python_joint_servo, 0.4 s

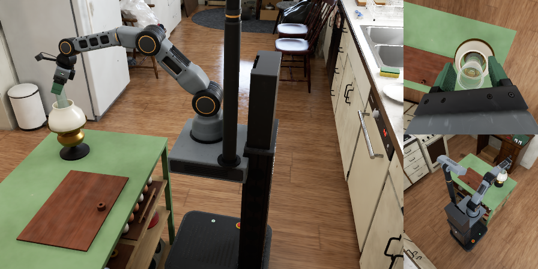R joints -3 37 67 14 51 150, 691 68 336, 42 21 -88, 44 -90 0, 66. Torso joints 552. Base. Camera -249 1284 1017, 21 -81 -55, -97 -24 -2
arm.servo_j([-0.052, 0.641, 1.164, 0.240, 0.893, 2.626])
arm.gripper.move(0.066)
torso.move(0.552)
base.move(0.000, 0.000, 0.000)

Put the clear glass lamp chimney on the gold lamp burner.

arm.servo_j([-0.017, 0.474, 1.287, 0.249, 0.944, 2.598])
arm.gripper.move(0.094)
